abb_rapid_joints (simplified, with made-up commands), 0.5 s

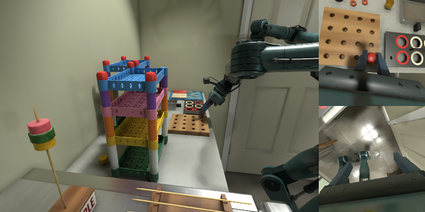R joints 112 72 -96 125 -76 98 -126, 347 -288 233, 0 0 -100, 0 -100 0, 110. L joints 86 6 -109 88 -129 76 104, 530 -14 58, 56 10 -82, 17 -99 0, 24. Torso joints 339. Base. Camera 348 751 379, 45 -82 -36, -88 -48 -2
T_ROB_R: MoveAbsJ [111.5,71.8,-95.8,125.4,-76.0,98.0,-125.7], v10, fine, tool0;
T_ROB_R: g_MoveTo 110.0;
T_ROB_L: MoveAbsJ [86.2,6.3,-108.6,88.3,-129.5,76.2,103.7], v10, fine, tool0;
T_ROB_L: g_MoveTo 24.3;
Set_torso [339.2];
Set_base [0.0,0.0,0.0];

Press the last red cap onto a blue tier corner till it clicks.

T_ROB_L: MoveAbsJ [95.8,20.4,-102.9,99.9,-122.0,79.6,95.5], v300, fine, tool0;
T_ROB_L: g_MoveTo 0.3;
Set_base [-0.1,0.1,0.0];
